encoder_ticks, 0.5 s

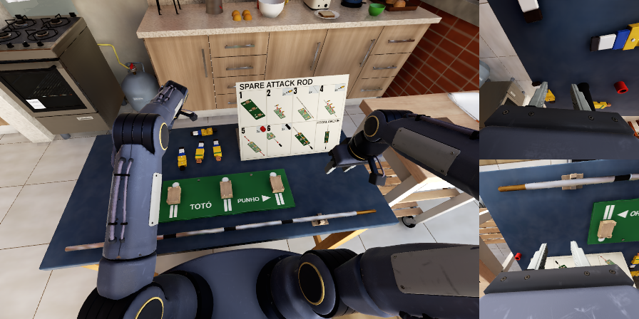R joints 1 -7 -16 119 -22 52 -8, 342 -351 140, 20 0 -98, 0 100 0, 46. L joints -17 68 -26 45 -24 72 93, 673 232 37, 7 44 -89, -98 18 1, 46. Torso joints 464. Base. Camera 47 -10 637, 59 -8 -80, -13 -99 0
2057,1965,1862,3405,1799,2639,1953,46,1853,2819,1752,2559,1777,2864,3108,46,464,0,0,2048

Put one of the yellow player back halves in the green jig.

2057,1966,1862,3404,1799,2639,1953,46,1874,2708,1887,2737,1720,2629,2689,46,464,0,0,2048
